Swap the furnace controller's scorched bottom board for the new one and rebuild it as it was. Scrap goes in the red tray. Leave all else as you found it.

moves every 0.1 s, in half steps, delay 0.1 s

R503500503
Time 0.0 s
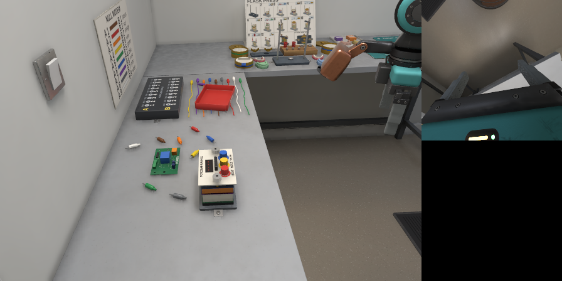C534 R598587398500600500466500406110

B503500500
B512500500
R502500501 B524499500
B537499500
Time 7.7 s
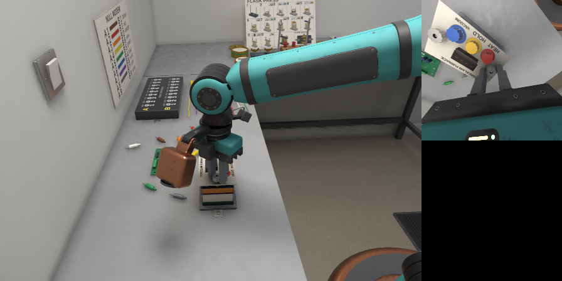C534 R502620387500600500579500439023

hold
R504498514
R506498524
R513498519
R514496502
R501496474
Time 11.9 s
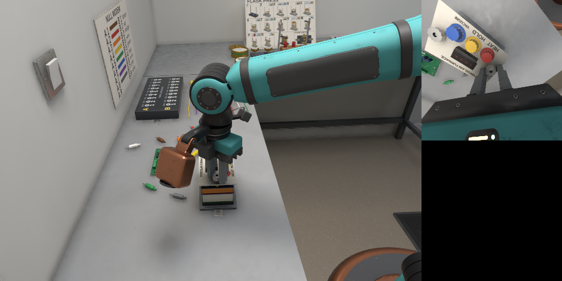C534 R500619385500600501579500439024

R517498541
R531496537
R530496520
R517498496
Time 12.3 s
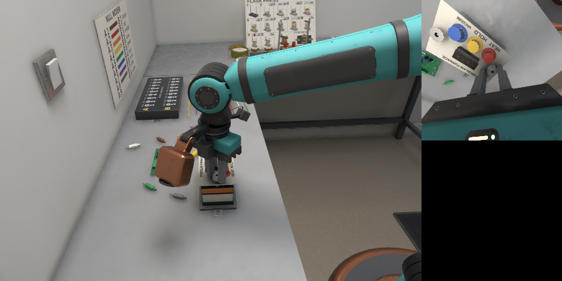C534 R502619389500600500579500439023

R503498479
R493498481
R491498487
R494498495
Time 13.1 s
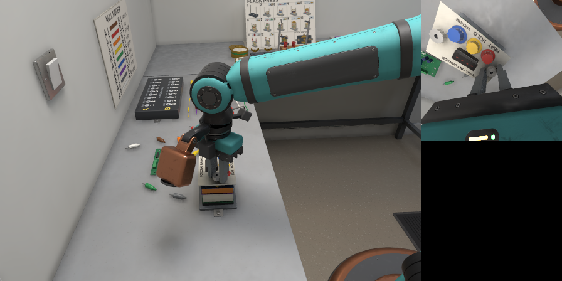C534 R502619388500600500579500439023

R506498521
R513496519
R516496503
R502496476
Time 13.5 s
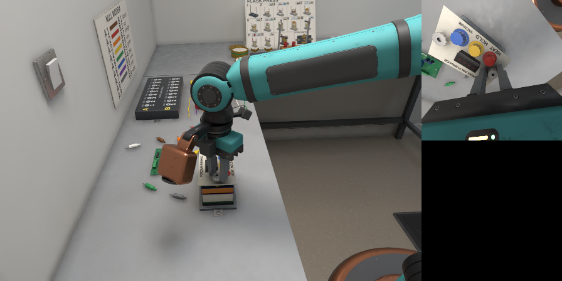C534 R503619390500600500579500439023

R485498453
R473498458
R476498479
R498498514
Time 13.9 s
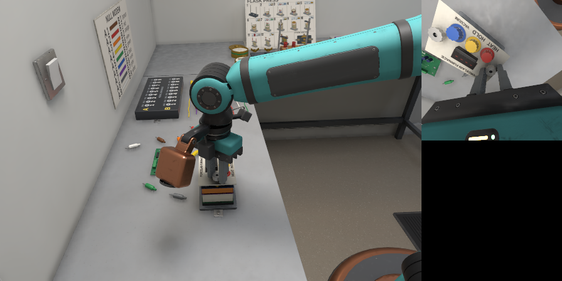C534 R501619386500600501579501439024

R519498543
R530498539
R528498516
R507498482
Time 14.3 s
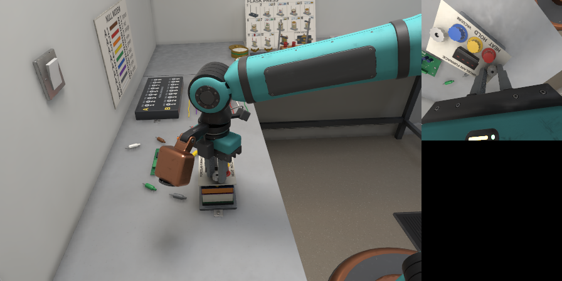C534 R502619389500600500579500439024

R487498457
R474496459
R477496480
R498496514
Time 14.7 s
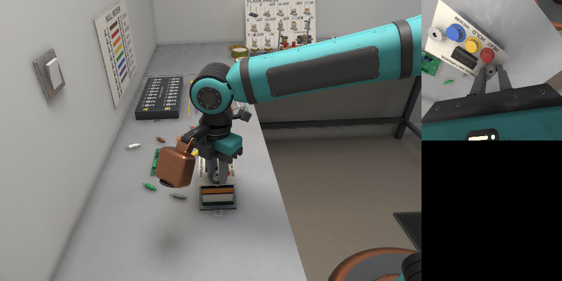C534 R501619386500600501579500439024

R517498541
R530498539
R528498516
R507498482
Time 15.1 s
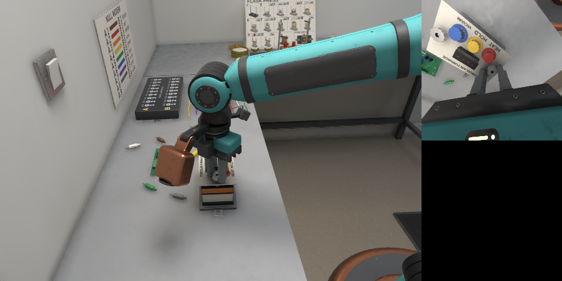C534 R502619388500600500579500439024

R485498456
R474496459
R476498479
R498498514
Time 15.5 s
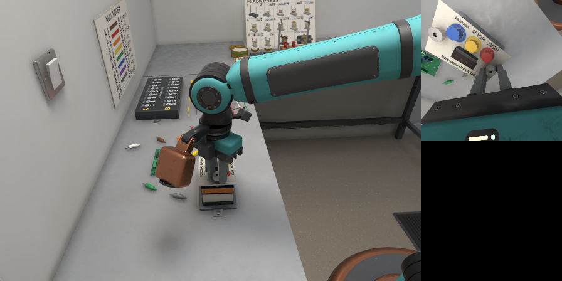C534 R501619386500600501579500439024

R517498541
R530496539
R528496516
R507498482
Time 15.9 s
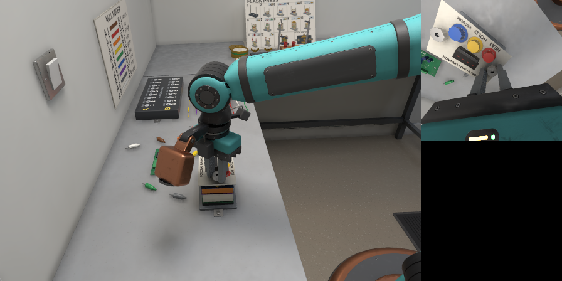C534 R502619389500600500579500439023

R487498454
R474498459
R477498480
R498498517
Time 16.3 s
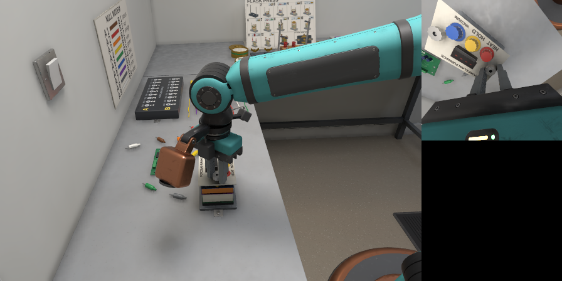C534 R501619386500600501579500439025

R517498544
R530498539
R528496516
R506498481
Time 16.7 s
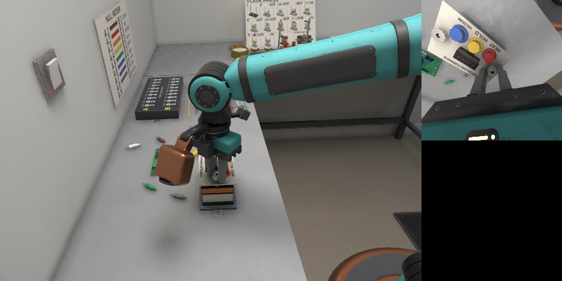C534 R502619389500600500579500439023

R485496456
R474498459
R479498482
R498498517
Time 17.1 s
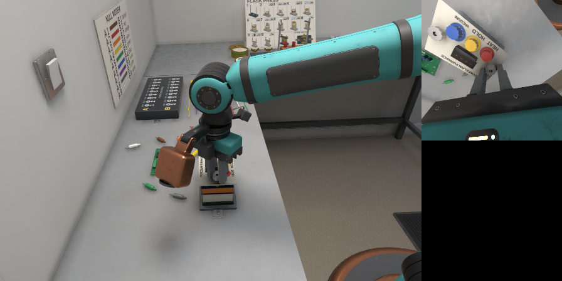C534 R501619386500600500579500439024

R519498543
R530496539
R530496518
R515498492
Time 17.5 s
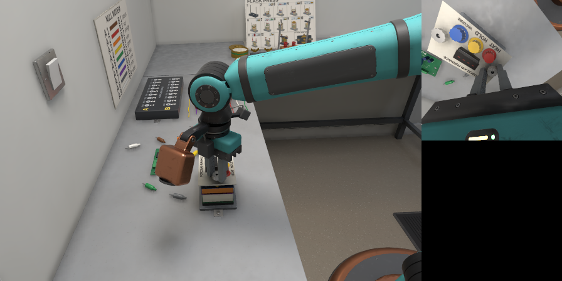C534 R502619389500600500579500439023

R501498477
R493498481
R492498488
R495498496
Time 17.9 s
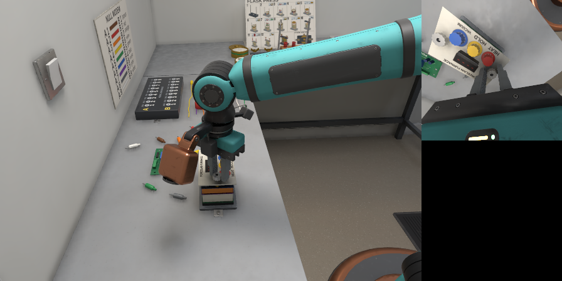C534 R502619388500600500579500439024

hold
hold
hold
hold
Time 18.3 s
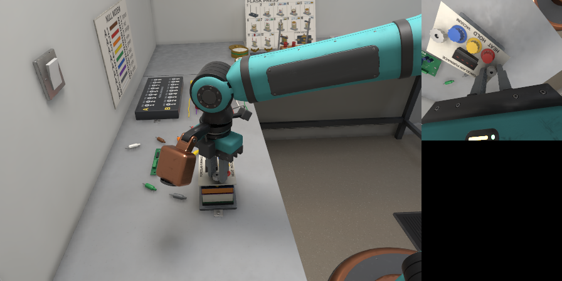C534 R502619387500600500579500439023

R504498514
R506498524
R513498519
R514498502
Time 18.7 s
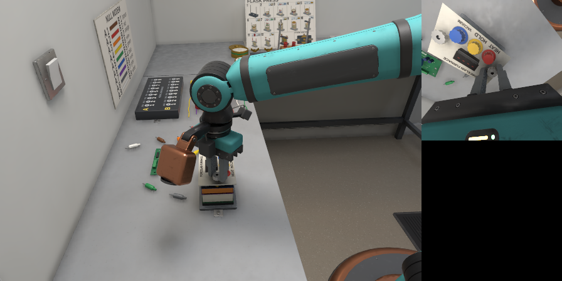C534 R502619389500600500579500439023

R501498474
R485498453
R474496459
R477498480
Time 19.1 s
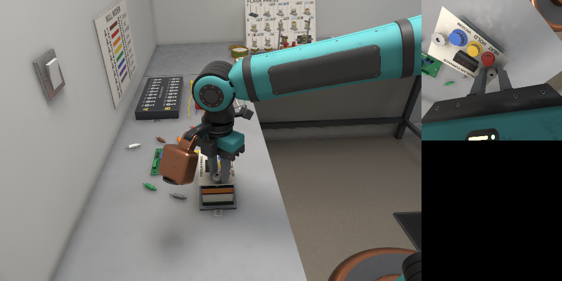C534 R501619387500600500579500439025

R492498506
R506498526
R514498523
R516496512
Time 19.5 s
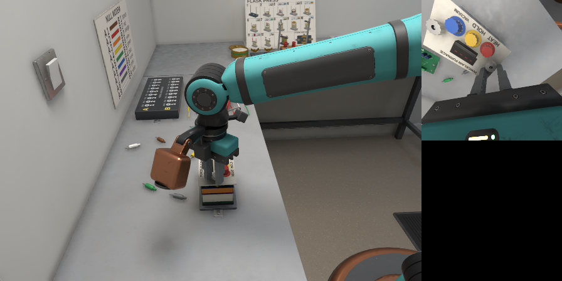C534 R500619387501600500579500439024

hold
hold
hold
R503498500500500500493
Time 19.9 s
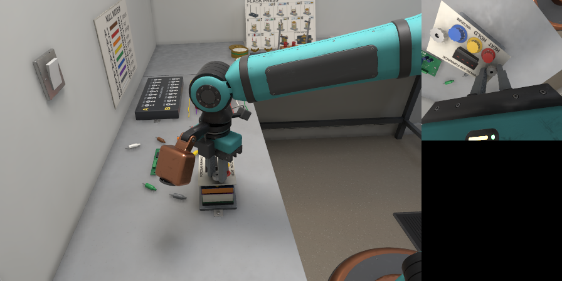C534 R501619387500600500579500439023

hold
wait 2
R503494500500500500495
R503476500
R501454498500502500500
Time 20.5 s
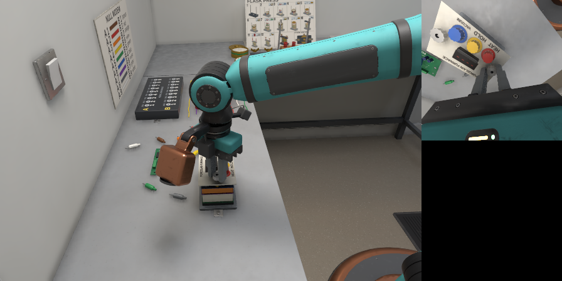C534 R501619388500600500579500439021

R495444485500516500500
R485448471500530500500
R475470455500542500500
R469492444500548500500
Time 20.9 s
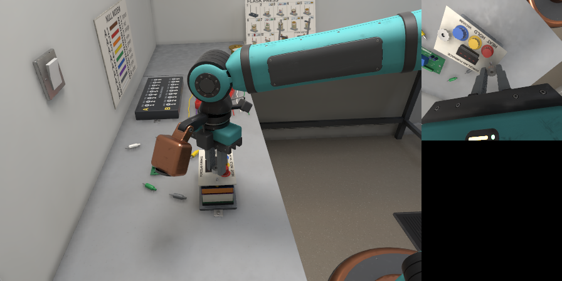C534 R501612386500600500575500434021

R466512439500550500500
R466526439500550500500
R466534442500550500500
R469540444500550503500
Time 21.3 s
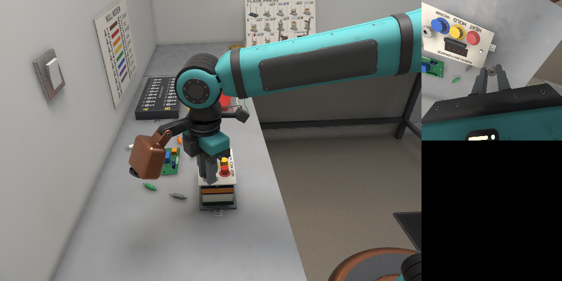C534 R495613376501600500553500415021

R469546447500552503500
R472550450500552503500
R475552452500552500500
R477556456500550500500
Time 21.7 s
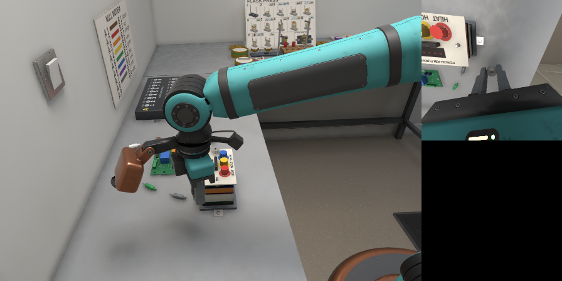C534 R490619369500600500531500405021

R480562462500550500500
R483566467500550500500
R488566474499550502500
R490566481499548502500
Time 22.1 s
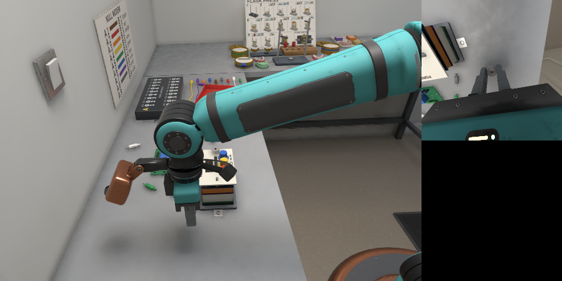C534 R487629363501600500504500400021

R494560489499538502500
R498550493500528500500
R500532497
hold
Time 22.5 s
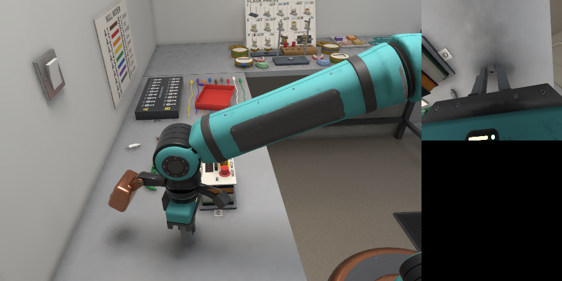C534 R485639360500600500481500402021

hold
hold
hold
R502498501500500500510
R502498501500500500507
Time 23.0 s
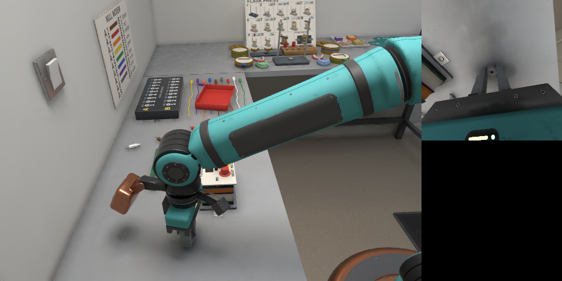C534 R485641360500600500478500402021

hold
hold
R503486500500502500500
R503468503500504500500
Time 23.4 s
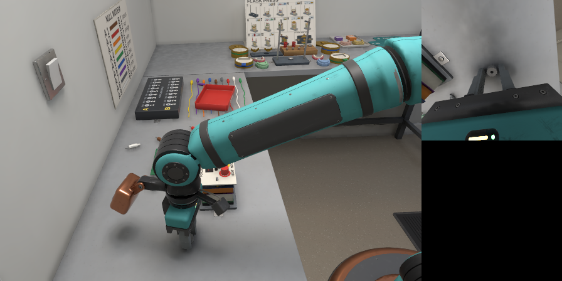C534 R485641360501600500478500402028

R505442510500514500500
R509420523502526501500
R511408539502538501500
R518404553500546500500
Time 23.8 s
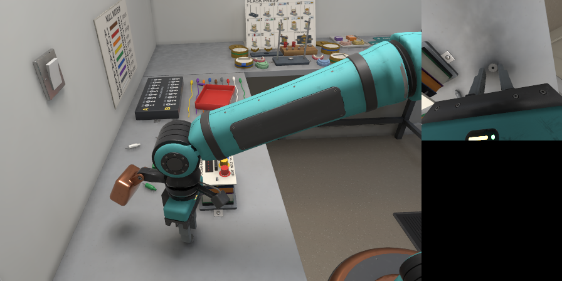C534 R485635361501600500472500404028

R519406564500548500500
R521408571500550500500
R523412575500550500500
R524414579500550500500
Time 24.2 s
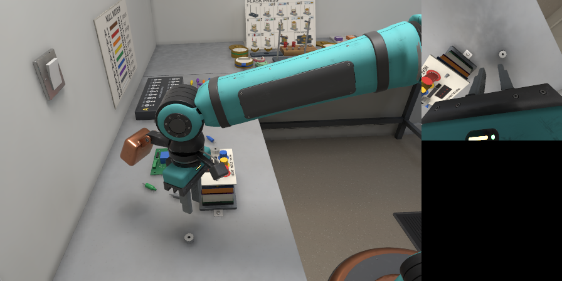C534 R488621370500600500450500414028

R526420583500548500500
R526424586502548501500
R526428589503548500500
R527432592503550500500
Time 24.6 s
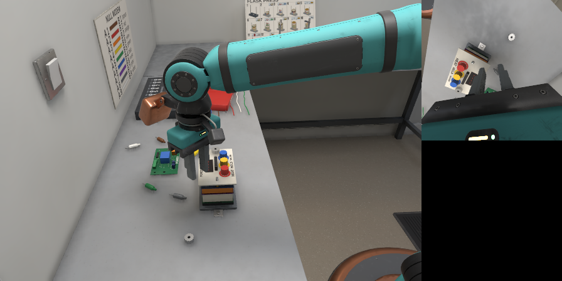C534 R491608382500600499429499430028

R528438596501550498500
R529448599500550500500
R530464603500548500500
R530486606500548500500
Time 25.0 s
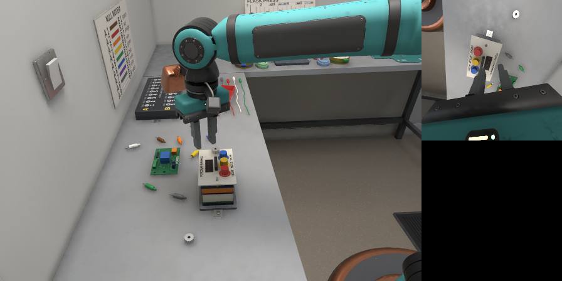C534 R495598397500600500412500452028

R528518596501548498500
R523552578501550498500
R517582551503544500500
R511604528503536500500
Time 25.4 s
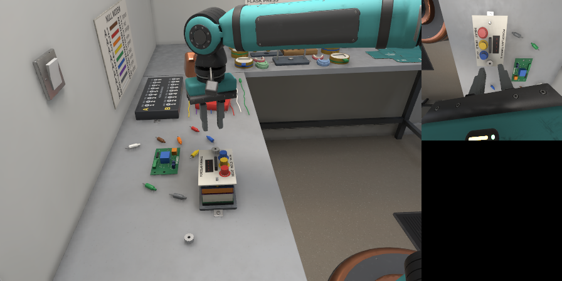C534 R499599412500600499403500476028

R505604512503522500500
R503592503500512500500
R502566501
hold
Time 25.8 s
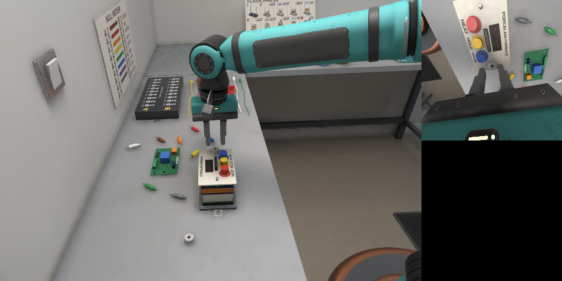C534 R500616416500600500400500492028

R503514500
hold
hold
R501498498500500500484
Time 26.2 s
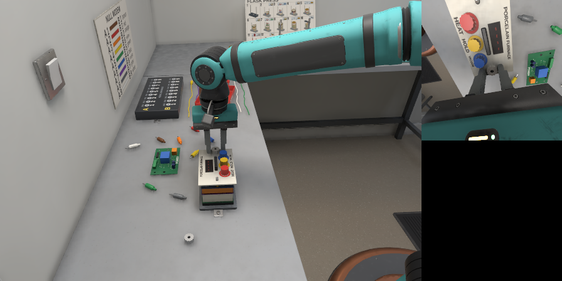C534 R501620416500600500400500493028

hold
hold
hold
R503498500500494500500
R503498500500464500500
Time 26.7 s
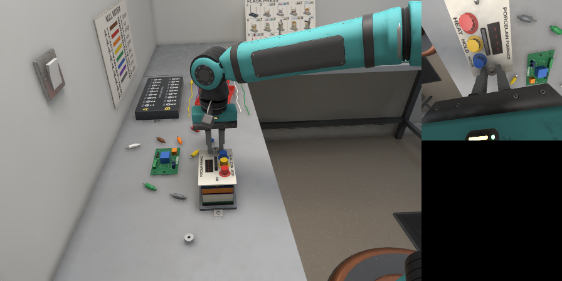C534 R500620416500600500400500493020

R503498500500428500500
R503498500500396500500
R504498498500388500500
R504498498500414500500
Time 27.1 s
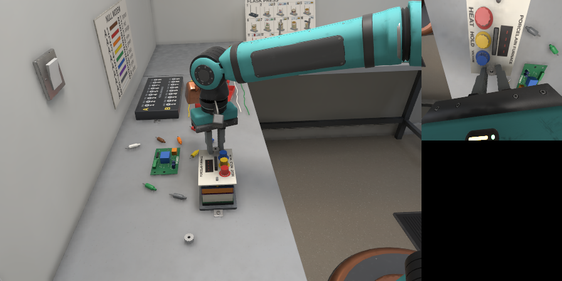C534 R500620416500600500409500458020

R504498498500448500510
R504498498500478500503
R503498500
hold
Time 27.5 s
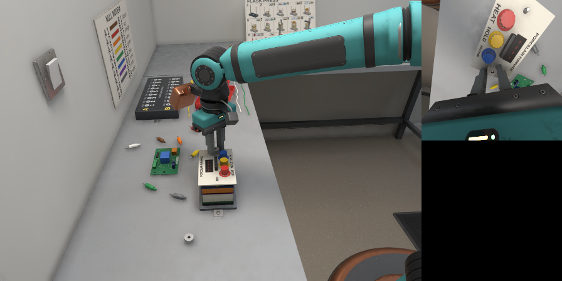C534 R501620416500600500426500433023

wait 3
R515498495
R523498491
R519498484
R505496485
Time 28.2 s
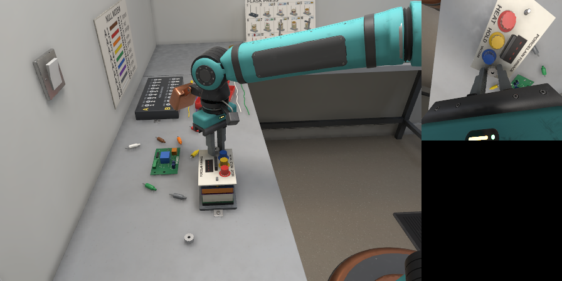C534 R501620415500600500426500433024

R480496504
R462496525
R467498535
R489500528
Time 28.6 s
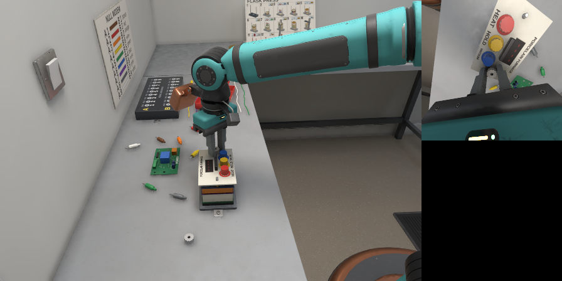C534 R500620415500600500426500433024

R520498501
R544496477
R536496465
R518496470
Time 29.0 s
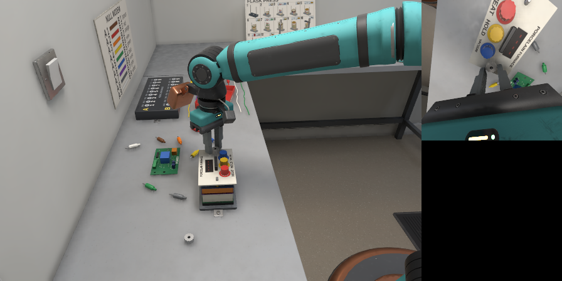C534 R500620417500600500426500433024

R486496498
R463496524
R468498534
R489498528
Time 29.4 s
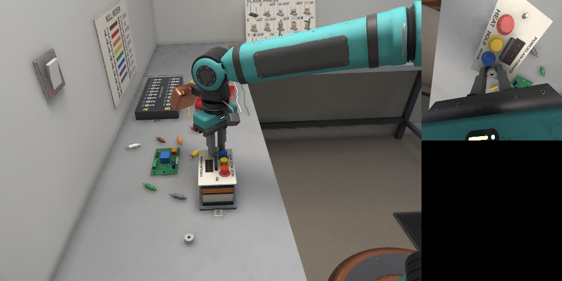C534 R500619415500600500426500433024

R520498501
R544496477
R536496465
R518496470
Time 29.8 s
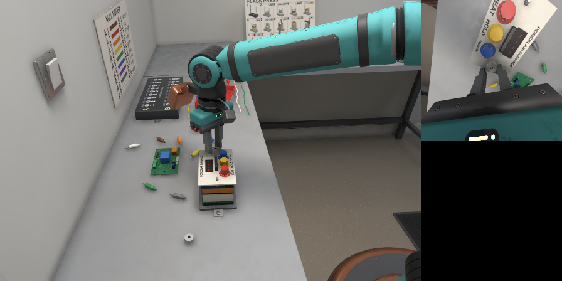C534 R500620417500600500426500433025

R486498498
R463498524
R467498535
R489498528
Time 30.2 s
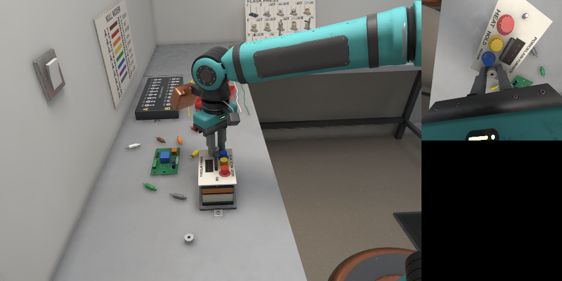C534 R499619416500600500426500433024

R520496501
R545496475
R536496465
R516496472
